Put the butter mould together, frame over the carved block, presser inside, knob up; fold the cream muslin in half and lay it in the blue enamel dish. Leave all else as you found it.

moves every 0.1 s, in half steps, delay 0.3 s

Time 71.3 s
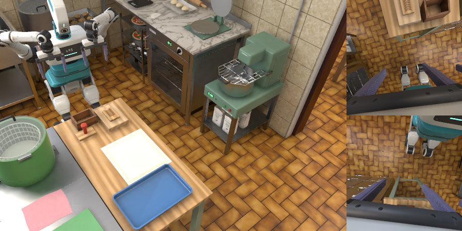C544 R324803650500600500584500554128e252751666 L384798680500600500416500445128e402749751

hold
R500496500 L500496500
R500484500e500484500 L500484500e500484500
R500470500e500468500 L500470500e500468500
R500458500e500458500 L500458500e500458500
R500448500e502456501 L500448500e497458498
R500448500e502456501 L500448500e497458498
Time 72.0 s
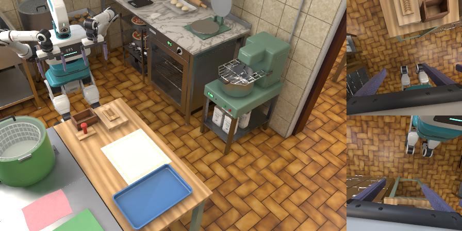C544 R324800650500600500584500554128e252750666 L384796680500600500416500445128e402748751

R500456500e500458500 L500458500e500458500
R500460500e500458500 L500460500e500458500
R500462500e500460500 L500460500e500460500
R500462500e500460500 L500460500e500460500
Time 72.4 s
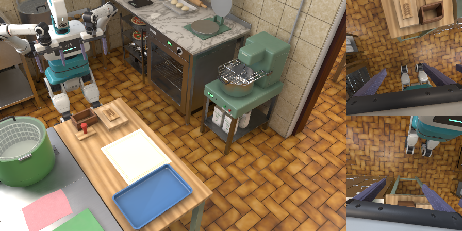C544 R324789650500600500584500554128e253740667 L384785680500600500416500445128e402739751

R500462500e500460500 L500462500e500460500
R500460500e500460500 L500462500e500460500
R500464500e498462499 L500464500e502460501
R500474500e497462498 L500472500e505462503
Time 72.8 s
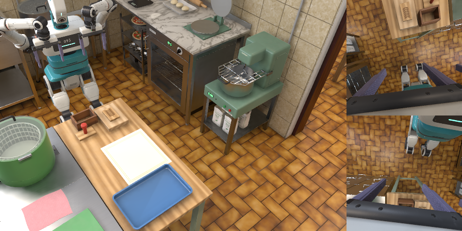C544 R324781650500600500584500554128e253731667 L384776680500600500416500445128e402730751

R500488500e497478498 Le503478502
hold
hold
hold
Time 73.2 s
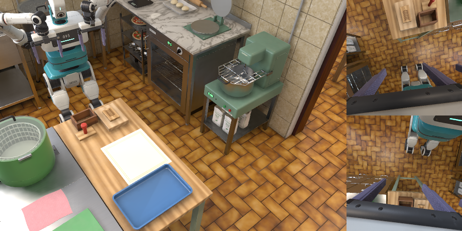C544 R324774650500600500584500554128e252723667 L384770680500600500416500445128e402721751

hold
B501500502
B503500507
B506500514
B509500523
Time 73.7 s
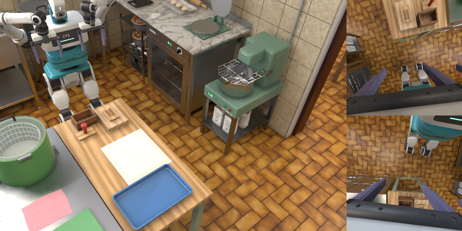C544 R324774650500600500584500554128e252722666 L384770680500600500416500445128e402721751

B512500532
R503500499 L502500501 B515501539
B518501546
B521501553
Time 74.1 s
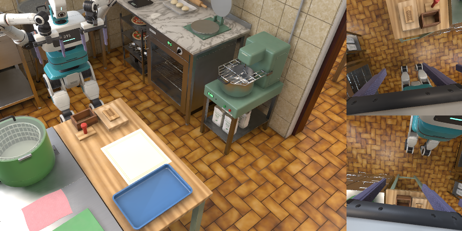C544 R329774649500600500582500558128e257722662 L389770681500600500418500442128e404721753

L503500499 B523501559
R502500501 L502500501 B526502565
B528502570
B529502574
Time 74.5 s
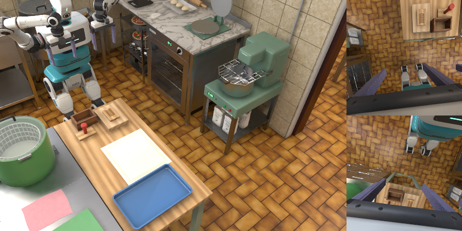C544 R349774647500600500573500568128e276722650 L403770687500600500427500431128e408721760

B530502577
B531502580
L502500501 B532502581
B532503582
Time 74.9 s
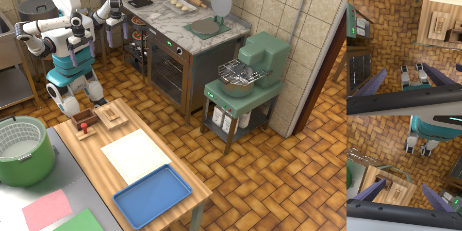C544 R379774649500600500557500582128e307722637 L424770700500600500443500418128e413721772

B532503582
B532502582
B531502580
B530502577
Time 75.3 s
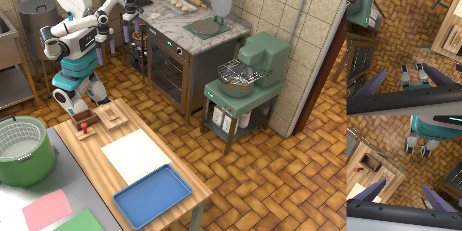C544 R413774659500600500535500594128e345722630 L443770720500600500465500406128e416721787

B529502574
B527502570
R500500500 B525502565
B523501560
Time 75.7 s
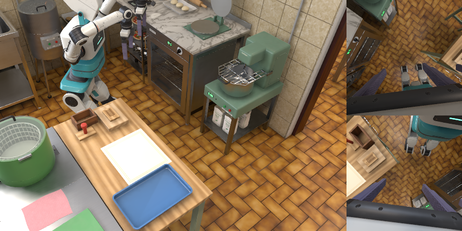C544 R442774677500600500512500599128e384722633 L457770743500600500489500401128e414721802

B521501554
B519501547
R498500499 B516501539
L499500497 B512500532
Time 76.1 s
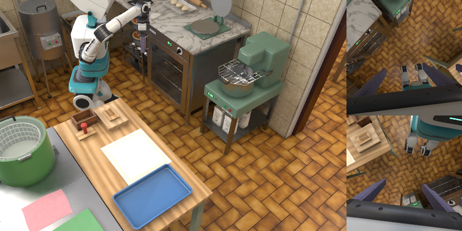C544 R463774697500600500491500600128e415722642 L464770765500600499509499400128e410721814

B509500524
B506500516
R499500497 B503500507
B503500500
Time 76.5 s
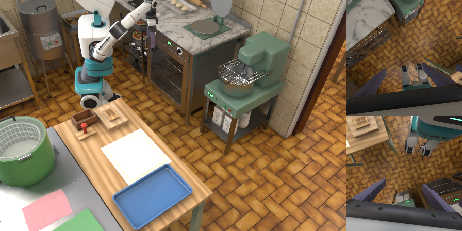C544 R474774712500600500479500598128e432722650 L467770779500600500521500402128e407721821

L499498497 B506500494
B511500490
B516500485
B522500480
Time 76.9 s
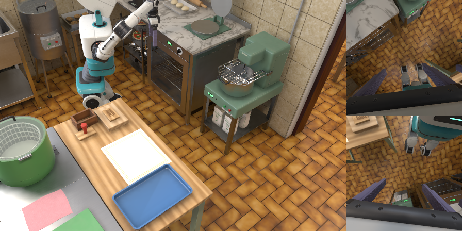C544 R476774715500600500476500597128e437722652 L467770782500600500524500403128e406721822

R501500498 B527499475
B532499471
B536499467
B541499462
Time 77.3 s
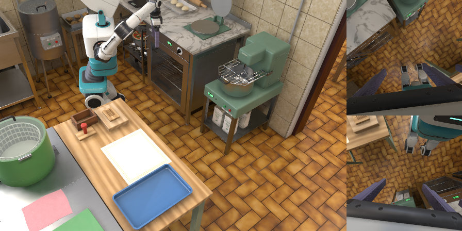C544 R481774712500600500481500598128e439722651 L475770779500600500520500402128e416721822

B545498458
B549498454
L502502497 B553497451
B557497447
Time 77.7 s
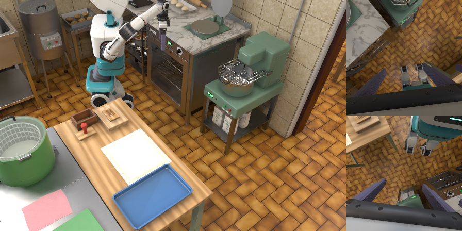C544 R493774703500600500491500600128e446722647 L494770771500600500510500400128e440721819

B560497444
B562497441
B565496439
R499500497 B568496437
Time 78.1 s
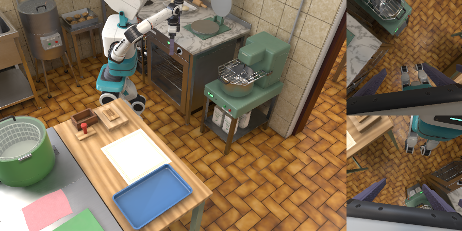C544 R510774688500600500505500600128e455722640 L521770755500600500495500400128e475721811

L501500498 B570496435
B571496433
B572495432
B574495431
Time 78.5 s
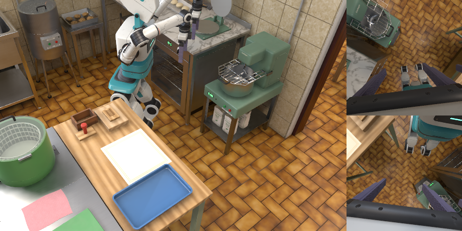C544 R527774667500600500524500597128e464722630 L550770730500600500477500403128e515721794

B574495431
B574495431
B574495431
B573496431
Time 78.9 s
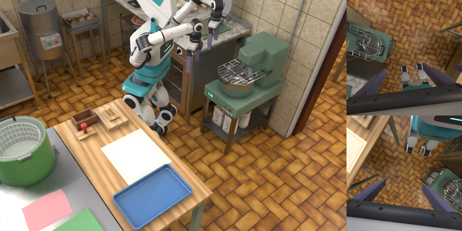C544 R541774640500600500543500590128e471722616 L577770697500600500457500410128e556721767

B572496432
B571496434
B570496436
B567496437
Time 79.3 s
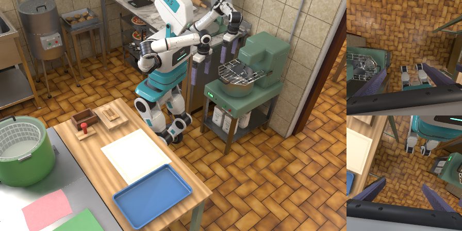C544 R550774610500600500561500579128e476722601 L597770658500600500439500421128e590721731

B565496439
B562496442
B559497445
B555498448
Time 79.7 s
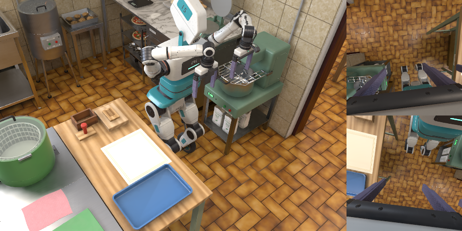C544 R552774580500600500576500566128e478722587 L608770619500600500425500434128e616721691

B552498451
B548498455
B544498459
B540499463
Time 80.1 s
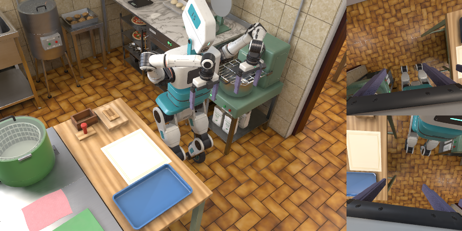C544 R549774555500600500586500552128e478722574 L610770583500600500415500448128e630721654

R501500503 B535499467
B530499472
B525499477
L501498503 B521500481
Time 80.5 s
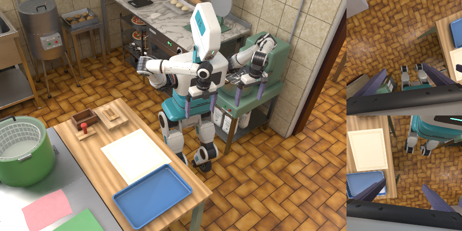C544 R544774537500600500591500540128e476722565 L608770557500600500409500459128e637721624

B515500486
R502498501 B510500491
B505500495
hold
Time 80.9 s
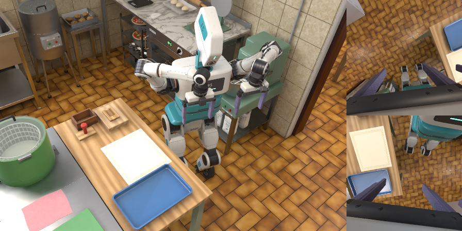C544 R540774527500600500594500533128e474722559 L606770542500600500406500466128e640721607

hold
hold
B501500496
B503500489
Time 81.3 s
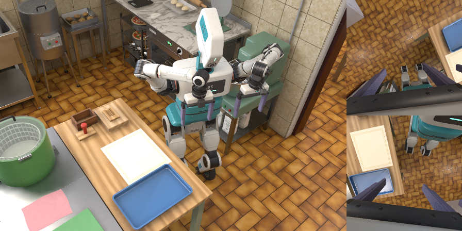C544 R539774524500600500595500532128e474722558 L605770538500600500405500468128e640721602

B505500479
R498500499 L498500499 B507500469
B509500460
L498500499 B510499451
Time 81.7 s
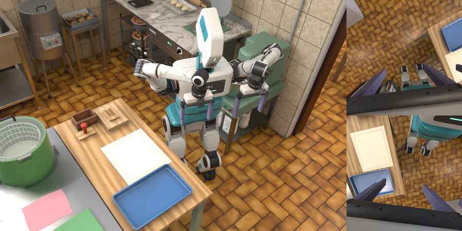C544 R538774524500600500595500530128e473722559 L604770537500600500405500469128e640721601

B512499443
R497500501 B513499437
L498500499 B515499431
B516499426
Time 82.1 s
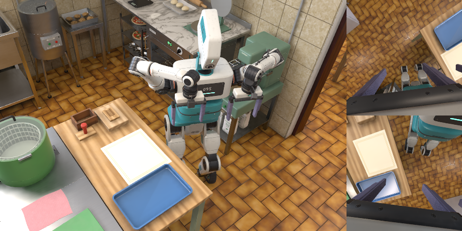C544 R526774523500600500598500519128e465722565 L593770528500600500402500481128e636721587

B516499423
B516499421
R499500502 L499500502 B517499420
B517499420
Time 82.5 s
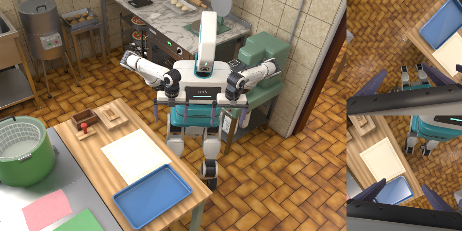C544 R505774524500600500600500498128e454722578 L572770515500600500400500501128e626721564

B517499421
B516499424
B515499429
B514499434
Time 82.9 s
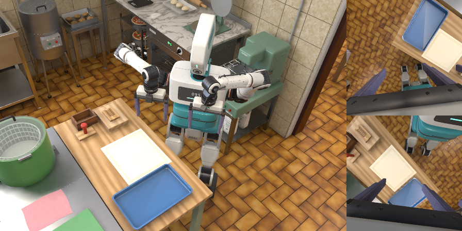C544 R481774531500600500597500474128e445722595 L544770506500600500403500525128e608721540

B512499440
B511499448
B509499456
R501500498 B508500464
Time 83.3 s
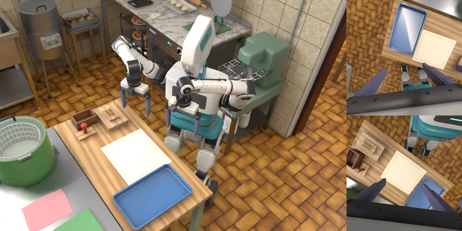C544 R461774542500600500589500454128e440722612 L518770504500600500411500546128e588721523

L503500499 B506500474
B503500484
R504500498 B501500492
B500500488
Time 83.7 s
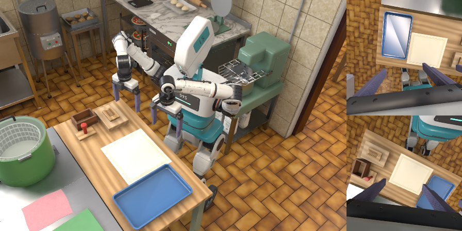C544 R450774551500600500581500442128e439722624 L501770506500600500418500558128e573721515

L501500498 B500500474
R496500502 B500500462
L496500502 B500500463
L499500502 B500500477
